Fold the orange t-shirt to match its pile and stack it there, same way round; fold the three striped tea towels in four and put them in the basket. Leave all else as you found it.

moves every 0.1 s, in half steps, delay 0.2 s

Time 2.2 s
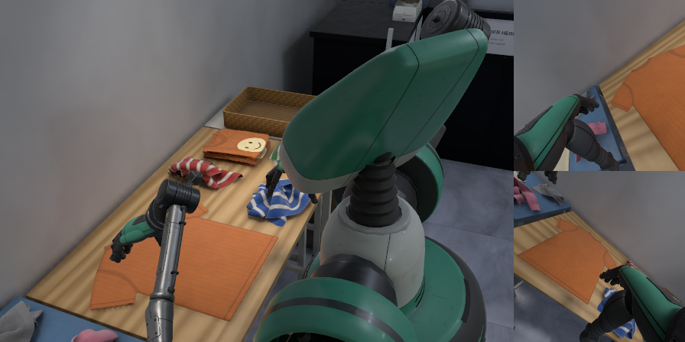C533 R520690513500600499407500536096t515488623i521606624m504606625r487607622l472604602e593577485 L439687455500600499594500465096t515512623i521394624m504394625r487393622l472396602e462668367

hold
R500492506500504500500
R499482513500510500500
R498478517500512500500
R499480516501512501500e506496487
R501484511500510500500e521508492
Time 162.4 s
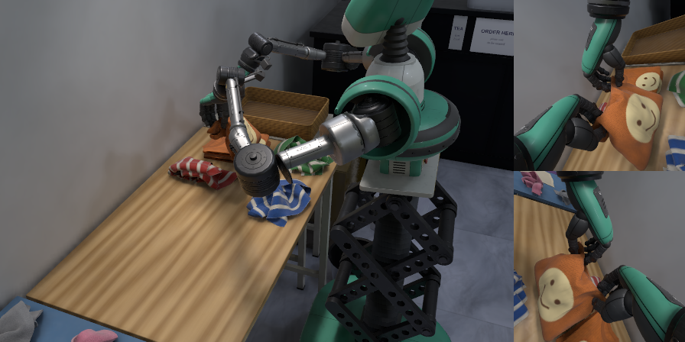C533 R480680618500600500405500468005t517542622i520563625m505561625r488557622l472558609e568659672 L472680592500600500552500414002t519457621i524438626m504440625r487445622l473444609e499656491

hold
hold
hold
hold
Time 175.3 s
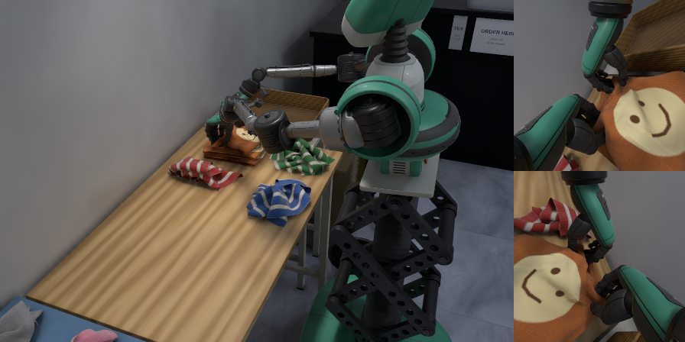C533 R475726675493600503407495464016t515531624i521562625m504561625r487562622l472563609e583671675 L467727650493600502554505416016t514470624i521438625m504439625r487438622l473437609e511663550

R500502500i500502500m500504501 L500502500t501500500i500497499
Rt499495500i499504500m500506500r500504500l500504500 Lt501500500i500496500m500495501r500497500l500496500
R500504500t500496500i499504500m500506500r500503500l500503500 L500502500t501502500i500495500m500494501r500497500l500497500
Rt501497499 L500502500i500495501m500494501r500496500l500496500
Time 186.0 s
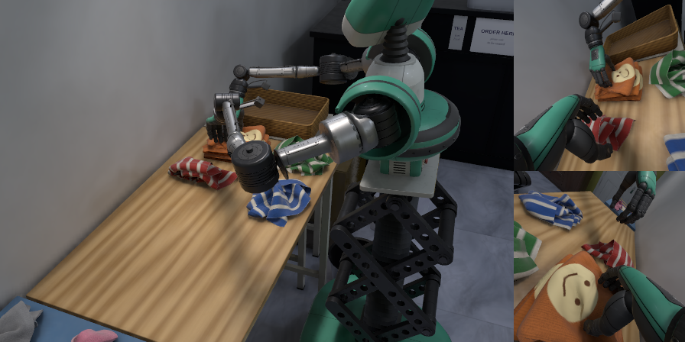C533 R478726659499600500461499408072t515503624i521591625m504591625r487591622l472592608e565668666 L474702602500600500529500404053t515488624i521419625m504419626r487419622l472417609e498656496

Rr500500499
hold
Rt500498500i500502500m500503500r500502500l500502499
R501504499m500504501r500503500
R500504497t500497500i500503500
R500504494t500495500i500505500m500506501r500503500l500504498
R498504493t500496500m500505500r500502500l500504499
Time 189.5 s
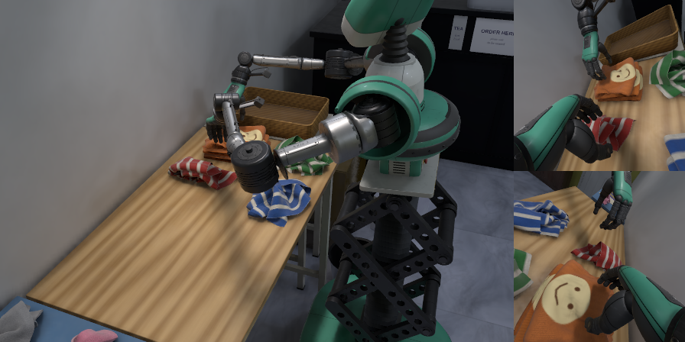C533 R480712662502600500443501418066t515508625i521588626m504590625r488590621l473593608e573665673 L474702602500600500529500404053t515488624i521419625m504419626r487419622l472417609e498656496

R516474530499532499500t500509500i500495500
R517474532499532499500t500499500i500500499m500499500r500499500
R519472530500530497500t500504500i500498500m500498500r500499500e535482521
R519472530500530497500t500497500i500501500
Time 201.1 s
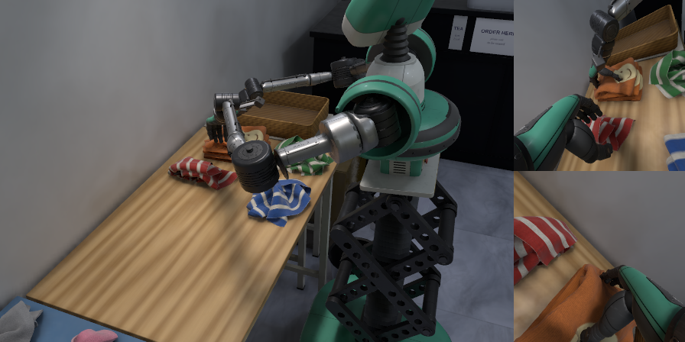C533 R471727654501600500403501522096t515489623i521602625m504604625r488605622l472603603e577673670 L474702602500600500529500404053t515488624i521419625m504419626r487419622l472417609e498656496

Ri500504499
Ri500504499
hold
hold
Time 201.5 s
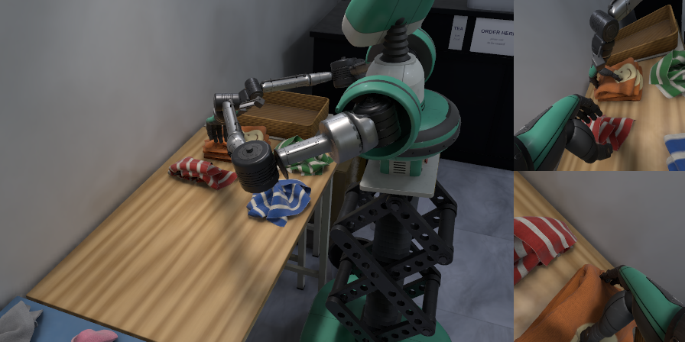C533 R471727654501600500403501522096t515489623i521605624m503606625r487606622l472604602e577673670 L474702602500600500529500404053t515488624i521419625m504419626r487419622l472417609e498656496

hold
hold
Rt502503500i500501500
hold
hold
Rt501504501
hold
R499506501
hold
R500504500
hold
R499504501
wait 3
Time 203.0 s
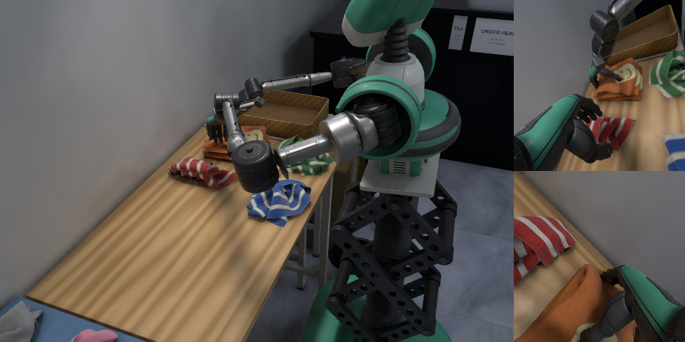C533 R471727654501600500403501522096t515489622i521606624m503606625r487606622l472604602e577673670 L474702602500600500529500404053t515488624i521419625m504419626r487419622l472417609e498656496

hold
hold
hold
hold
hold
hold
hold
hold
hold
Rt501504501
hold
hold
hold
R500506500
hold
hold
R499504501
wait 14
R500492500
R501476501t500512504i500494501m501497500r500497500l500498501
R504456504500500503500t500516503i500488501m501492500r500492500l500494503
R510444507500498503500t499516501i500485501m500488500r500488500l500492505
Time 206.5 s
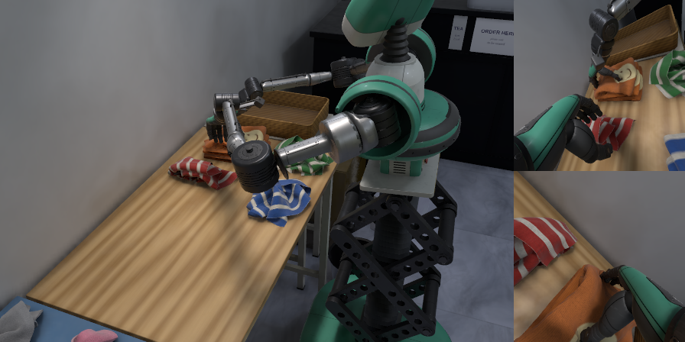C533 R471725654501600500403501522096t516492623i521604625m504605625r487606622l472604602e577673671 L474702602500600500529500404053t515488624i521419625m504419626r487419622l472417609e498656496

R525446511500490500500t500509499i500488500m500488500r500488500
R539454519500484500500t500506499i500488500m500488500r500488500l500492504
R547458523500480500500t500508500i500489500m500488500r500488500l500489503
R548460524499480501500t500511500i500488500m500488500r500488500l500492502
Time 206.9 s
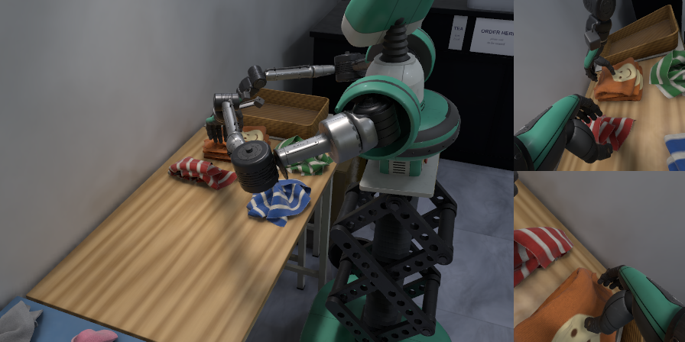C533 R476714657500600501401500516066t515508625i521587625m504591625r488591622l472595607e582668676 L474702602500600500529500404053t515488624i521419625m504419626r487419622l472417609e498656496

R549462523499478501500t500505500i500495500m500488500r500488500l500490501
R549462523500480500500t500502500i500495500m500495500r500495500l500490500
R549460523500480500500t500502500i500497500m500495500r500495500l500494500
R548460524499480499500m500497500l500495500
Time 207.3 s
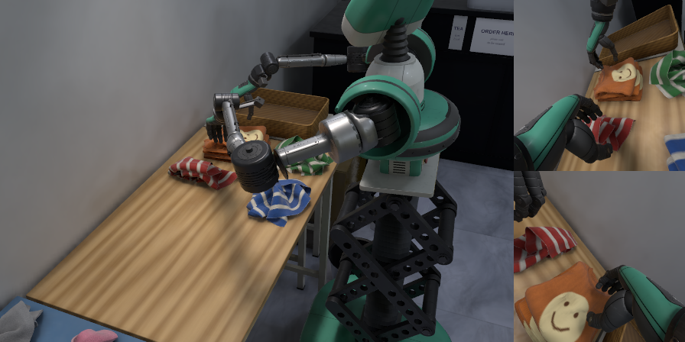C533 R488705663499600501400499499046t515516625i521576626m504577625r488578622l472580609e594663682 L474702602500600500529500404053t515488624i521419625m504419626r487419622l472417609e498656496

R550462526499480499500t500499500i500499500m500499500
R548462524500480500500t501513498i500492499m500496499
R545466522500482500500t500502500i501500500m500499500
R538470518499484499500t500509498i500496499m500497499
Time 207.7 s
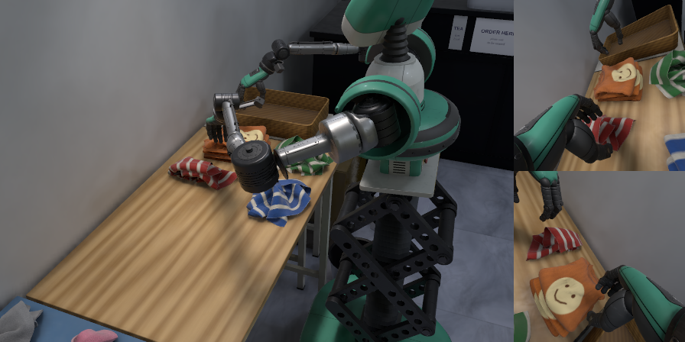C533 R498697668499600501401499484035t516522624i521571625m504574625r488575622l472577609e604655685 L474702602500600500529500404053t515488624i521419625m504419626r487419622l472417609e498656496

R529478513499488499500t499495500i500504500m500501500
R520484510500492500500
R510492507500496500500
hold
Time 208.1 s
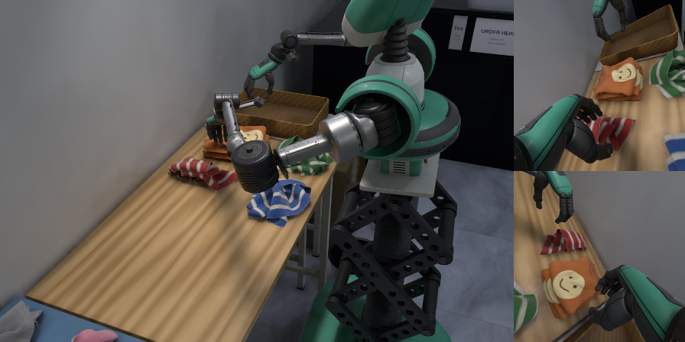C533 R503693671499600500403499477037t515521624i521573625m504574625r488575622l472577609e611651686 L474702602500600500529500404053t515488624i521419625m504419626r487419622l472417609e498656496

hold
hold
hold
R502500483501496499500 L505500486t500497500i500503500m500503500r500503500l500503500
R504502463503490494500 L507502468t500492500i500508500m500509500r500509500l500509500
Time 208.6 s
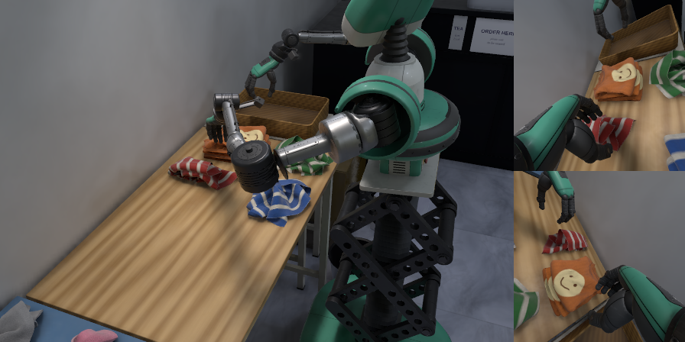C533 R504693671499600500403499476040t515519624i521574625m504574625r488575622l472577609e611651686 L474702602500600500529500404053t515488624i521419625m504419626r487419622l472417609e498656496

R505504440505482491500 L510504447501498501500t500499500i500502500m500502500r500506500l500506500
R507506426505478488500 L512504433501496501500t501490499i500505500m500503499r500506500l500505500
R508506419505478488500 L513502428500496500500t500499500i500501500m500503500
R508506419505478488500e464512498 L513504428t500496500i500505500m500505500r500505500l500505500
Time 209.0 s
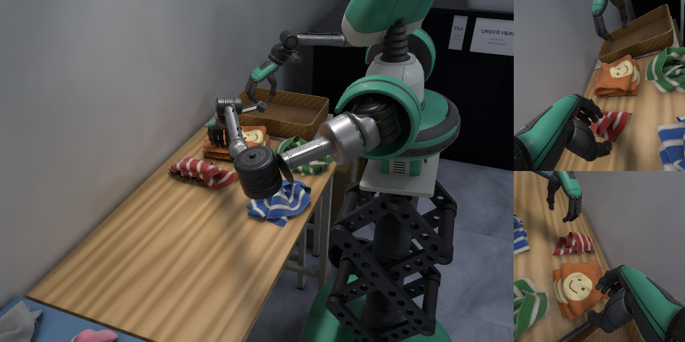C533 R505694660504600503406505465040t515519624i521574625m504574625r488575622l472577609e607653686 L476703592499600500531500405044t515483624i521424625m504424625r487426622l472424609e501656486

R508506419505476488500 L513504428500498497500t500497500i500504500m500505500
R508506419505476488500 L513504428500496497500t500496500i500504500m500504500
R507506417505476491500 L513504428500496500500t501488498i500505499m500504499
R508506419504476490500 L513504428t500499500i500501500m500501500
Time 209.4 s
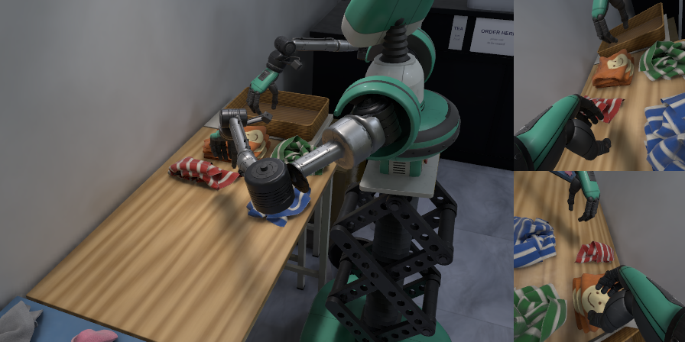C533 R508695641512599510416515448040t515519624i521574625m504574625r488575622l472577609e598656684 L479704574500600501533501406032t515477624i521430625m504430625r487430622l472428609e508654471

R508506419505478488500 L516504428500498500500t500493498i500504499m500503499
R508508419505478488500 L515504430500496500500t499504501i500499501m500499501
R510514420507476490500 L516510434499496499500
R510520423509476490500 L517514440
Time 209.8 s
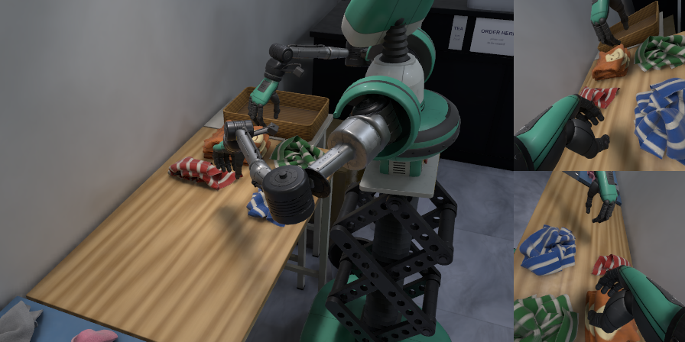C533 R510697625517597515426523437040t515519624i521574625m504574625r488575622l472577609e586661680 L482704561499600501535501406024t515472623i521433625m504432625r487430622l472428609e518650458

R511528424511478491500 L521518446500498497500
R512536427511478491500 L523522451500496500500
R514538427511476491500 L524526452500496500500
R516538428512476492500e447512460 L526526453
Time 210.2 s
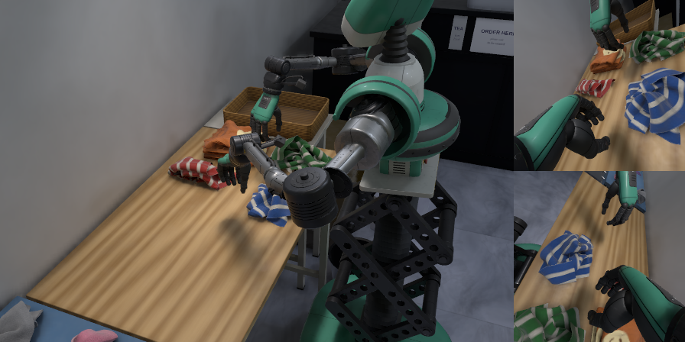C533 R512702610521594526440533427040t515519624i521574625m504574625r488575622l472577609e574665673 L487708549500600501537501407030t515476624i521430626m504431626r487430622l472428609e527645450

R515538430512478492500 L526524453500498500500
R513538428512478492500 L524524452500496500500
R515540430511476491500 L524524455
R514542437511478491500 L523524459499496499500
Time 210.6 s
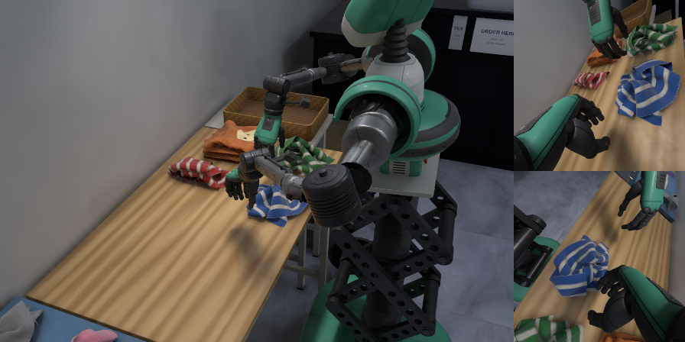C533 R516711595521590539455544422040t515519624i521574625m504574625r488575622l472577609e563668664 L492714539499600501539501408030t515476624i521430626m504431626r487430622l472428609e537639444

R509546457507486495500 L520522469
R504548477503494500500 L517518481
R502542491500498500500 L514514491
R501530499 L510508498
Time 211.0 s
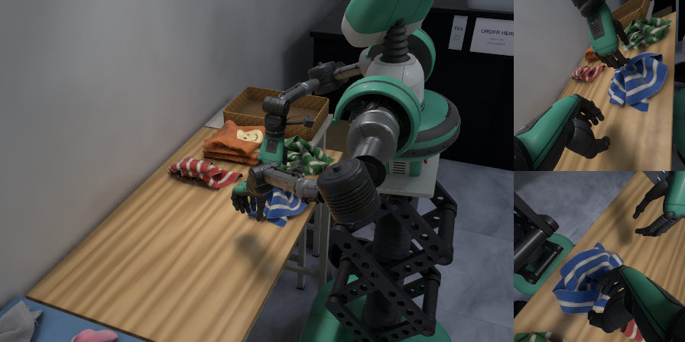C533 R518720585520586546466550421040t515519624i521574625m504574625r488575622l472577609e557672655 L497719532500600500541500409030t515476624i521430626m504431626r487430622l472428609e542635442

R500516500 L503504500
hold
L500500500
hold
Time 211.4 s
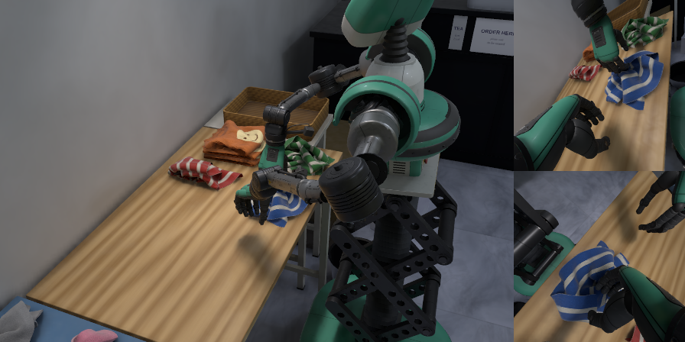C533 R518725585520587546466550420040t515519624i521574625m504574625r488575622l472577609e558674654 L498720531500600500541500409030t515476624i521430626m504431626r487430622l472428609e542635442

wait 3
L503500500
hold
hold
L500498500
hold
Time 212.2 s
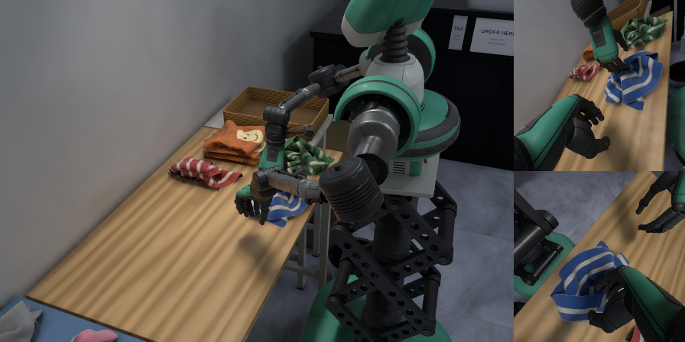C533 R518725585520587546466550420040t515519624i521574625m504574625r488575622l472577609e558674655 L498720531500600500541500409030t515476624i521430626m504431626r487430622l472428609e542635442

R499500501
R499504501
R500508503
R500514503 L500500500
R499516504
R497516503
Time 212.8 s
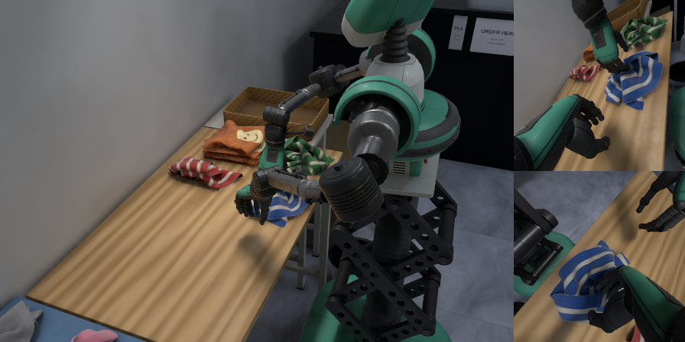C533 R518726585520587546466550420040t515519624i521574625m504574625r488575622l472577609e558674655 L498720531500600500541500409030t515476624i521430626m504431626r487430622l472428609e542635442

R497516503
R500516503
R500512506
R502510507
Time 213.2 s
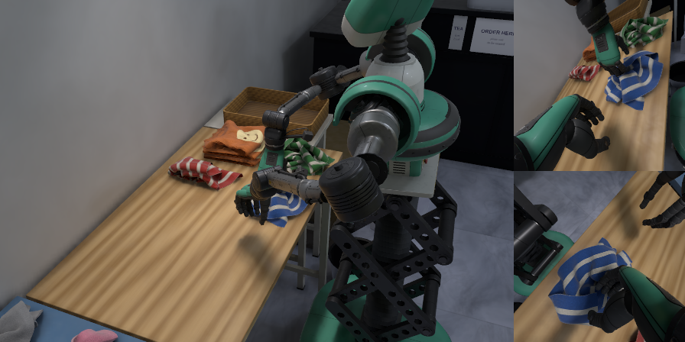C533 R517729586520587546466550420040t515519624i521574625m504574625r488575622l472577609e559676655 L498720531500600500541500409030t515476624i521430626m504431626r487430622l472428609e542635442

R505506510
R509502511
R511500512
R509500514
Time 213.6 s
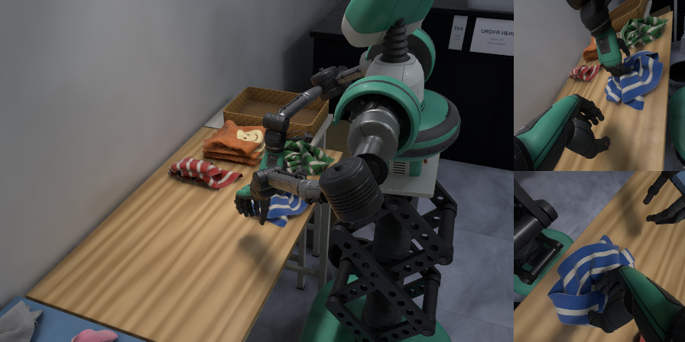C533 R518731588520587546466550420040t515519624i521574625m504574625r488575622l472577609e561676656 L498720531500600500541500409030t515476624i521430626m504431626r487430622l472428609e542635442

R509500514
R508500512
R506500511
R505500507
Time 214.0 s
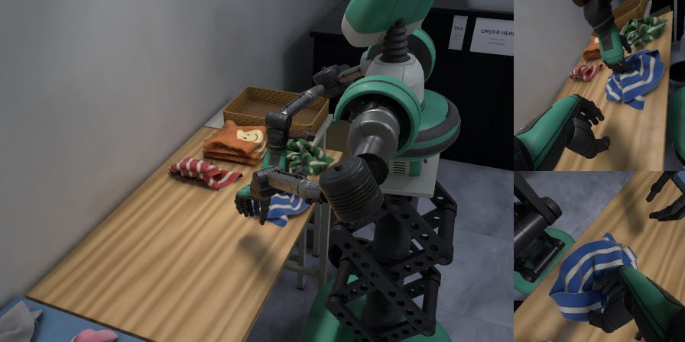C533 R520731590519587546466550420040t515519624i521574625m504574625r488575622l472577609e563676659 L498720531500600500541500409030t515476624i521430626m504431626r487430622l472428609e542635442

R503500503
hold
hold
R501500501496502502500t500502500i500498500m500498500r500497500l501497500
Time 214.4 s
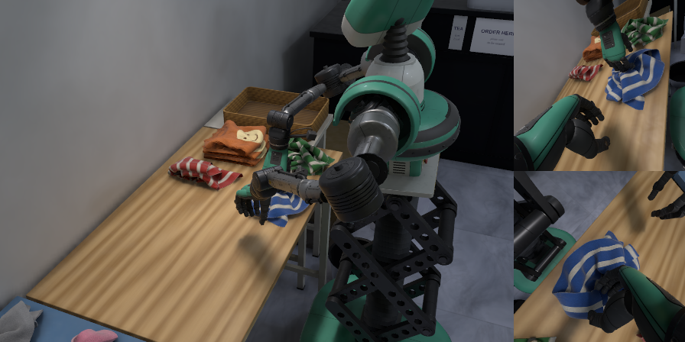C533 R521732592519587546466550420040t515519624i521574625m504574625r488575622l472577609e564676659 L498720531500600500541500409030t515476624i521430626m504431626r487430622l472428609e542635442

R501500501490502505500t500504500i500496500m500496500r500495500l501495500
R503502503485502508500r500495500
R504506504482502508500t500500501i500501500m500501500r500495500l500496500
R503506505481502510500t501509499i500496500m500499500r500496500l500496500
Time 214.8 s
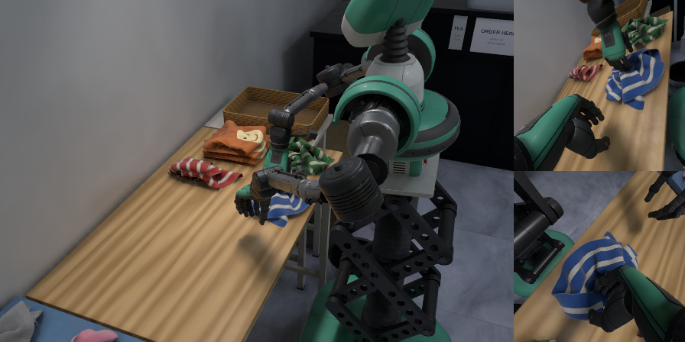C533 R521732592517591538463542417033t515523624i521571625m504571625r488571622l473573609e567676662 L498720531500600500541500409030t515476624i521430626m504431626r487430622l472428609e542635442

R502506504478502510500t500501500i500499500r500500499l499500500
R504506504478502510500t501507499i500496500r500498500l500498500
R504506504479502511500t501517495i500491498m500494499r500497500l500497500
R503506505479502511500t502525492i500487497m500493498
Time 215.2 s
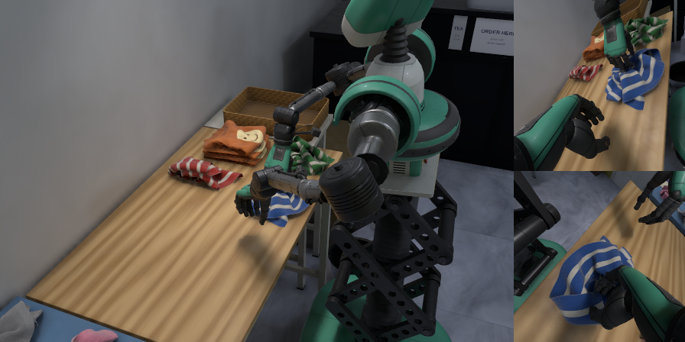C533 R521734592511596525460528412029t515526624i521569625m504570625r488569621l472571609e576677667 L498720531500600500541500409030t515476624i521430626m504431626r487430622l472428609e542635442

R504506504478502510500t501517495i500491498m500494499r500497500l500496500
R504506504478502510500t500503500i500497500r500496500l500496500
R503508505481502510500t499494503i500500501m500499501r500496500l500496500
R502508504482502508500t499493503i500501501r500496500l500496500
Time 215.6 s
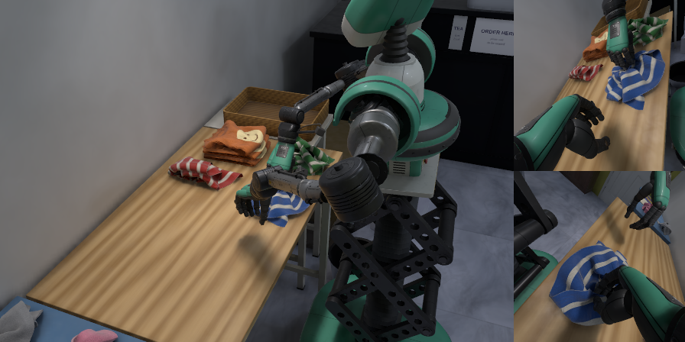C533 R522735592504599509457510410003t517544619i521560624m504564624r488564622l472566609e585677672 L498720531500600500541500409030t515476624i521430626m504431626r487430622l472428609e542635442

R503506503483502507500t499493503r500497500
R503504503489502506500t500495502l500498500
R501502501492502506500t500496502i500502501r500498500l500498500
R500502500495500503500t500497501m500499501
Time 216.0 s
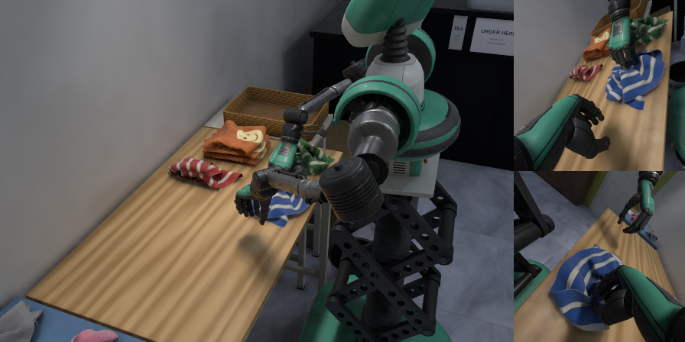C533 R522736592499600498456497410011t515536623i521561624m504564624r488560622l472562609e591677674 L498720531500600500541500409030t515476624i521430626m504431626r487430622l472428609e542635442

Rt500497501
Rr500499500l500499500
Rm500499500r500499500
Rl500499500
Rr500499500
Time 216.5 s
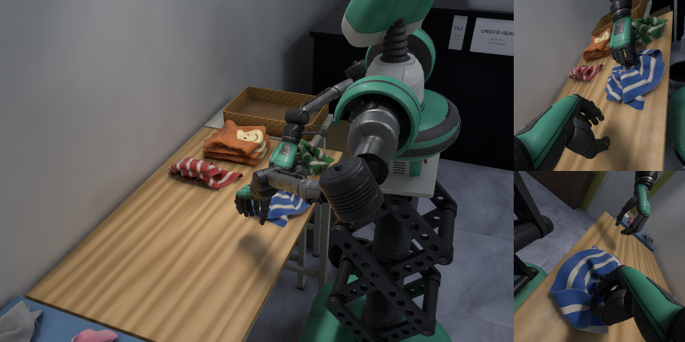C533 R522736592498600495456495410014t515533624i521562625m504563625r488558622l472559609e592677674 L498720531500600500541500409030t515476624i521430626m504431626r487430622l472428609e542635442

hold
R503502500
Re497494503
hold
R500500500
hold
Rt500499500r500501500
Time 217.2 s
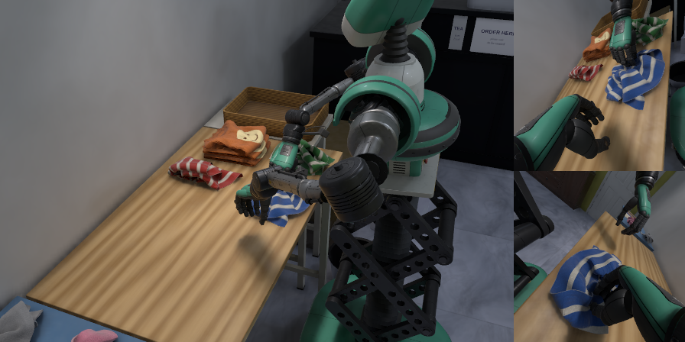C533 R522737592498600495456495410014t515533624i521562625m504563625r488557622l472559609e592676675 L498720531500600500541500409030t515476624i521430626m504431626r487430622l472428609e542635442

R499500499t500497500i500502500m500501500r500504500l500504500
R498500496i500501500r500505500l500506500
R498500496r500505500
R498500496t500504500i500499500m500499500r500498500l500498500
R497500497t502517495i500492498m500495498
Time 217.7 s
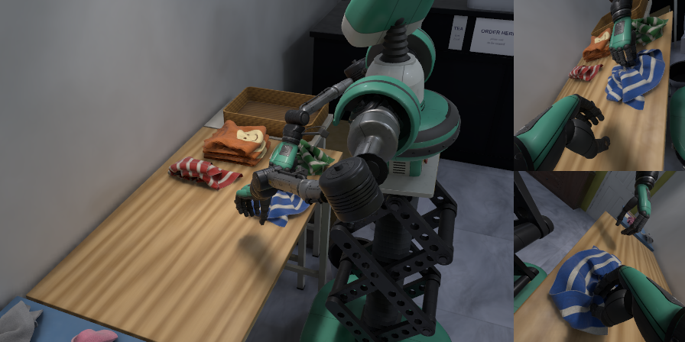C533 R522737592498600495456495410017t515531624i521562625m504563625r488562622l472564609e591676674 L498720531500600500541500409030t515476624i521430626m504431626r487430622l472428609e542635442

R497498497t503529488i499486495m500491496
R498498496t504532485i499483494m500490496r500497500l501497500
R498500496t503524487
Rt503523488
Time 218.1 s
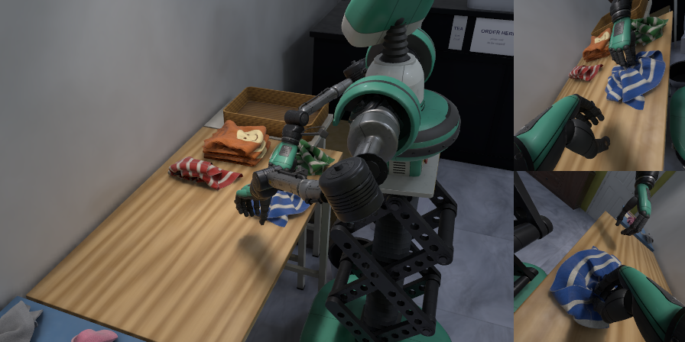C533 R522736591498600495456495410000t516543621i520558624m504559623r488558622l472560609e591677674 L498720531500600500541500409030t515476624i521430626m504431626r487430622l472428609e542635442

Rt503524487i500484493m501492497r500498500l500498500
Rm501491497r500498500l500498500
Rt503524487r500498500l500498500
Ri498483493
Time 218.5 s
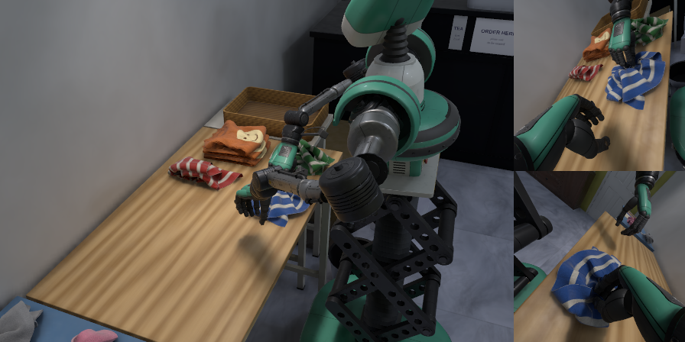C533 R521737591498600495456495410000t517544621i522558624m504559624r488555622l473557609e591677674 L498720531500600500541500409030t515476624i521430626m504431626r487430622l472428609e542635442

Rt502525487r500499500l500499500
Rm500490496r500499500
Rl500499500
Rt503525486r500499500l500499500
Ri499482492r500499500
Rm501490496l500499500
hold
Rt502526486i497482493
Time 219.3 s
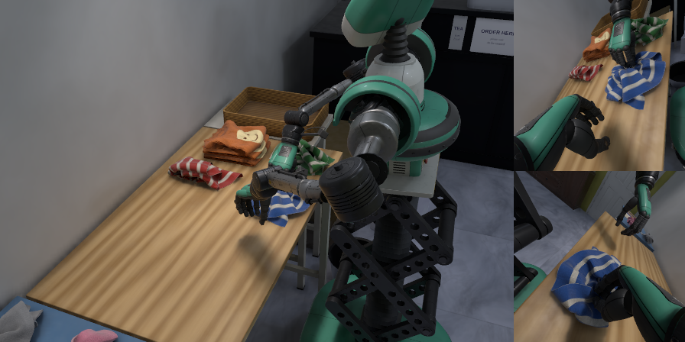C533 R521737591498600495456495410000t517544621i523558625m504558625r488553622l472555609e591677674 L498720531500600500541500409030t515476624i521430626m504431626r487430622l472428609e542635442

hold
R500496500
R500490500i498481492m500489496r500499500
R499480501
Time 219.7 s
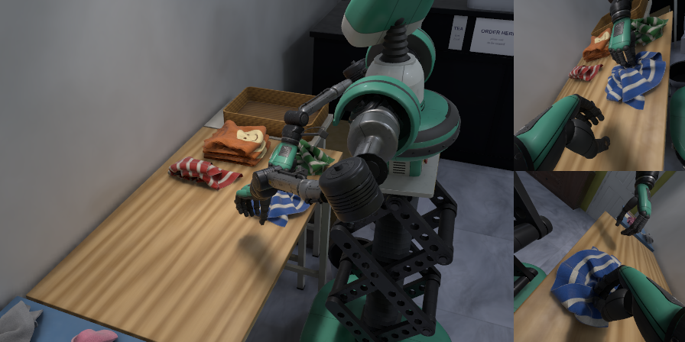C533 R521736591498600495456495410000t517544621i522558625m504558625r488553622l472555609e591677674 L498720531500600500541500409030t515476624i521430626m504431626r487430622l472428609e542635442

R497472503l500499500
R499468504t503527485r500499500
R499468504
R499470504i499480492
